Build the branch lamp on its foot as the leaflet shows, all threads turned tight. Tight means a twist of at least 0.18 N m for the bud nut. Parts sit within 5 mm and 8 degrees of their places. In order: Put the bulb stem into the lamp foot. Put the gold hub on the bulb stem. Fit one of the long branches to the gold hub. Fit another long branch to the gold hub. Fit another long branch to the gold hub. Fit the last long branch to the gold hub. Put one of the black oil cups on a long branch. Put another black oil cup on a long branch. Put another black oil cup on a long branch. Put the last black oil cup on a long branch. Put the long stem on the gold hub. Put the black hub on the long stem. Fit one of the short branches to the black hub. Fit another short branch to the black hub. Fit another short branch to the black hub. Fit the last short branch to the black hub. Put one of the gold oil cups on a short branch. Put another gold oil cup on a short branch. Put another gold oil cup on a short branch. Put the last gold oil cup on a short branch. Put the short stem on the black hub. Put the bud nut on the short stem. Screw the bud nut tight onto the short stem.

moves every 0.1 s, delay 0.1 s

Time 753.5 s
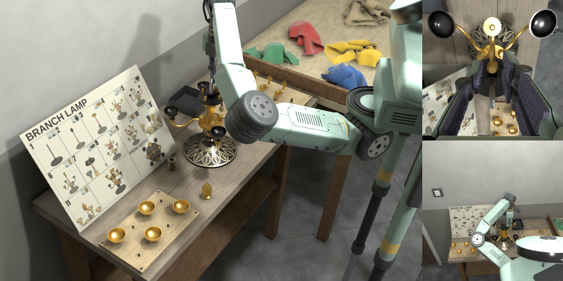C541 R508687537500600502582501443026e524659454

R534484532
R540497540
R541507543
R541515544
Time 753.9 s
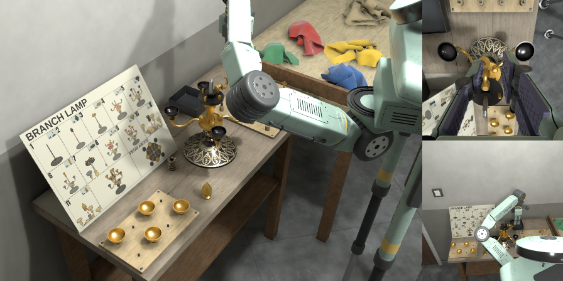C541 R521680549500600501582501442026e525652464

R540521545500500500503
R537526544e492509543
R536530543e490517546
R534534541e494515544
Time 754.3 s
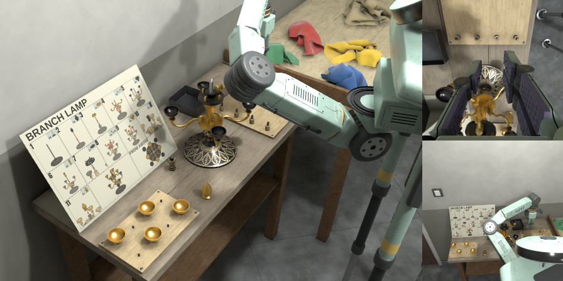C541 R540690569500600500582500443029e522653486

R534536541
R531538539
R528540537
R524542533
